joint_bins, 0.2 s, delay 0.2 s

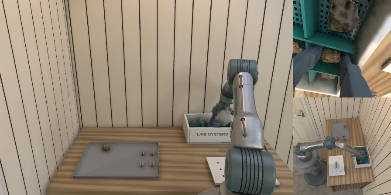R joints -9 55 70 20 61 -111, 677 175 73, -13 29 -95, -94 -34 3, 48. Torso joints 216. Base. Camera -646 42 755, 87 35 -35, 37 -93 -2

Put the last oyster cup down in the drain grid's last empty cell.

128 128 128 128 128 128 163 128 128 128 128
